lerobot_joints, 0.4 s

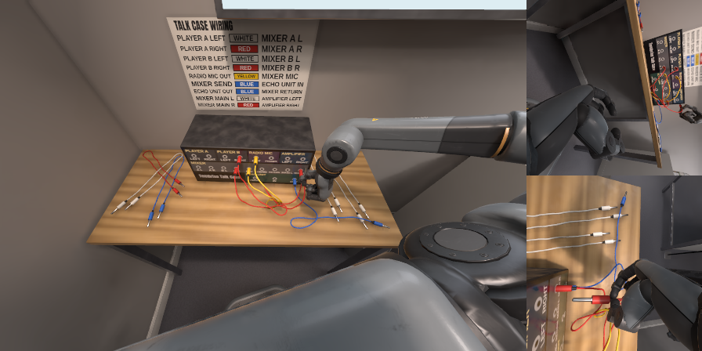R joints 44 101 -61 128 -88 62 3, 401 -244 954, 52 44 -73, -61 -40 -68, 0, tips 17 35 108, 24 50 109, 6 45 64, -13 42 57. L joints -53 24 -25 74 -28 67 129, 85 146 736, 21 -96 19, -87 -9 49, 12, tips 17 -26 108, 26 -66 109, 6 -44 75, -13 -40 66. Torso joints 691. Base. Head -16 52. Camera 122 -21 1439, 59 -17 -79, -28 -96 0
{"right_j1.pos": 43.6, "right_j2.pos": 101.2, "right_j3.pos": -61.0, "right_j4.pos": 128.2, "right_j5.pos": -87.7, "right_j6.pos": 61.5, "right_j7.pos": 2.9, "right_grip.pos": 0, "right_thumb_x.pos": 16.5, "right_thumb_y.pos": 35.3, "right_thumb_z.pos": 107.7, "right_index_x.pos": 24.2, "right_index_y.pos": 50.4, "right_index_z.pos": 109.0, "right_middle_x.pos": 5.6, "right_middle_y.pos": 45.0, "right_middle_z.pos": 63.9, "right_ring_x.pos": -13.5, "right_ring_y.pos": 42.3, "right_ring_z.pos": 57.0, "left_j1.pos": -53.4, "left_j2.pos": 23.8, "left_j3.pos": -24.9, "left_j4.pos": 74.2, "left_j5.pos": -28.4, "left_j6.pos": 67.5, "left_j7.pos": 128.6, "left_grip.pos": 13, "left_thumb_x.pos": 17.5, "left_thumb_y.pos": -26.0, "left_thumb_z.pos": 108.0, "left_index_x.pos": 25.7, "left_index_y.pos": -65.9, "left_index_z.pos": 109.1, "left_middle_x.pos": 5.6, "left_middle_y.pos": -43.8, "left_middle_z.pos": 74.7, "left_ring_x.pos": -13.1, "left_ring_y.pos": -40.0, "left_ring_z.pos": 66.5, "t1.pos": 691.3, "forward.pos": 0.0, "left.pos": 0.0, "turn_left.pos": 0.0, "pan.pos": -16.4, "tilt.pos": 52.1}

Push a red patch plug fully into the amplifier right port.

{"right_j1.pos": 44.6, "right_j2.pos": 97.9, "right_j3.pos": -60.6, "right_j4.pos": 122.8, "right_j5.pos": -85.5, "right_j6.pos": 64.5, "right_j7.pos": -0.9, "right_grip.pos": 0, "right_thumb_x.pos": 18.5, "right_thumb_y.pos": 41.2, "right_thumb_z.pos": 104.8, "right_index_x.pos": 23.2, "right_index_y.pos": 44.4, "right_index_z.pos": 105.0, "right_middle_x.pos": 5.6, "right_middle_y.pos": 45.1, "right_middle_z.pos": 63.9, "right_ring_x.pos": -13.4, "right_ring_y.pos": 42.4, "right_ring_z.pos": 57.8, "left_j1.pos": -53.4, "left_j2.pos": 23.8, "left_j3.pos": -24.9, "left_j4.pos": 74.2, "left_j5.pos": -28.4, "left_j6.pos": 67.5, "left_j7.pos": 128.6, "left_grip.pos": 13, "left_thumb_x.pos": 17.4, "left_thumb_y.pos": -26.1, "left_thumb_z.pos": 108.0, "left_index_x.pos": 25.8, "left_index_y.pos": -65.9, "left_index_z.pos": 109.1, "left_middle_x.pos": 5.6, "left_middle_y.pos": -44.2, "left_middle_z.pos": 75.1, "left_ring_x.pos": -13.3, "left_ring_y.pos": -40.0, "left_ring_z.pos": 66.6, "t1.pos": 691.3, "forward.pos": 0.0, "left.pos": 0.0, "turn_left.pos": 0.0, "pan.pos": -16.4, "tilt.pos": 52.1}
